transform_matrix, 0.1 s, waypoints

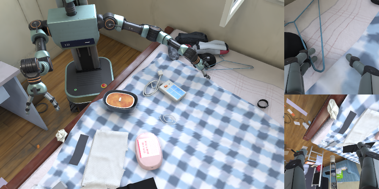R 736 -169 296, 50 0 -87, 0 100 0, 126, tips 0 -75 146, 12 74 147, -12 74 147. L 409 890 27, 15 65 -74, 97 -24 -2, 76, tips 0 46 145, 12 -50 147, -12 -45 147. Camera 1537 213 1309, -62 10 -78, 18 98 -1
right matrix: -0.868 0.002 0.497 0.736 0.001 1.000 -0.001 -0.169 -0.497 0.000 -0.868 0.296; gripper: 0.126; thumb: 0.000 -0.075 0.146; index: 0.012 0.074 0.147; middle: -0.012 0.074 0.147
left matrix: 0.196 0.970 0.146 0.409 0.717 -0.243 0.653 0.890 0.669 -0.024 -0.743 0.027; gripper: 0.076; thumb: 0.000 0.046 0.145; index: 0.012 -0.050 0.147; middle: -0.012 -0.045 0.147

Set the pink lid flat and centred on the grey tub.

right matrix: -0.868 0.002 0.496 0.736 0.001 1.000 -0.001 -0.169 -0.496 0.000 -0.868 0.295
left matrix: 0.263 0.947 0.184 0.411 0.744 -0.320 0.587 0.886 0.615 -0.017 -0.788 0.026; gripper: 0.078; thumb: 0.000 0.048 0.145; index: 0.012 -0.050 0.146; middle: -0.012 -0.043 0.147
